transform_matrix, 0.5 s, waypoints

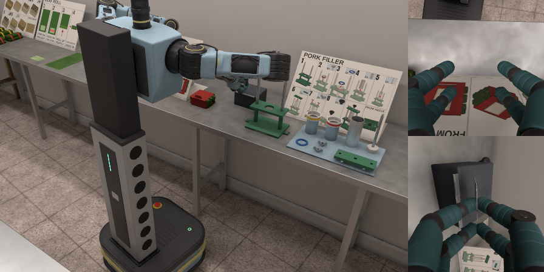R 494 -124 908, 78 12 -61, 60 10 79, 0, tips 18 -4 130, 19 7 131, -19 6 130, -19 -5 130. L 343 239 910, -34 -6 -94, -17 98 0, 50, tips 19 33 131, 19 -33 131, -19 -33 132, -19 33 131. Base. Camera -738 -1045 1639, 61 57 -55, 69 -73 0
right matrix: -0.156 0.600 0.785 0.494 0.988 0.096 0.123 -0.124 -0.002 0.794 -0.607 0.908; gripper: 0.000; thumb: 0.018 -0.004 0.130; index: 0.019 0.007 0.131; middle: -0.019 0.006 0.130; ring: -0.019 -0.005 0.130
left matrix: -0.925 -0.174 -0.337 0.343 -0.164 0.985 -0.058 0.239 0.342 0.001 -0.940 0.910; gripper: 0.050; thumb: 0.019 0.033 0.131; index: 0.019 -0.033 0.131; middle: -0.019 -0.033 0.132; ring: -0.019 0.033 0.131
base: 0.000 0.000 0.000

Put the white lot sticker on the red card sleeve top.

right matrix: -0.170 0.714 0.680 0.433 0.985 0.120 0.121 0.022 0.005 0.690 -0.724 0.905; gripper: 0.024; thumb: 0.018 -0.022 0.130; index: 0.019 0.018 0.131; middle: -0.019 0.017 0.131; ring: -0.019 -0.017 0.131
left matrix: -0.925 -0.174 -0.337 0.343 -0.163 0.985 -0.060 0.240 0.342 -0.001 -0.940 0.910
